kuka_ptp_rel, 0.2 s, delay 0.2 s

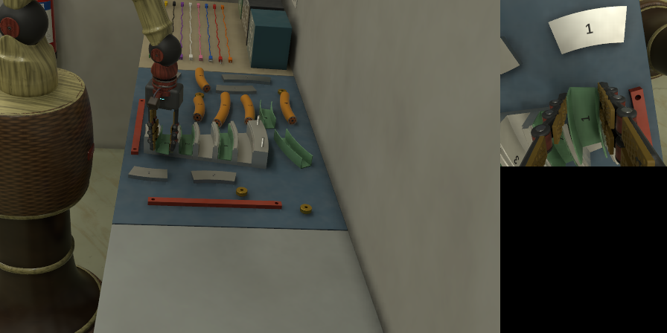R joints 12 5 36 116 10 23 -103, 420 -63 63, 0 7 -100, -99 14 1, 38. Torso joints 274. Base. Camera 641 -1599 935, 1 86 -51, 99 4 10

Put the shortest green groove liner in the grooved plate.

PTP_REL {A1 -0.73, A2 0.66, A3 0.33, A4 -0.19, A5 -2.24, A6 -1.07, A7 2.81}
GRIP(28.4)
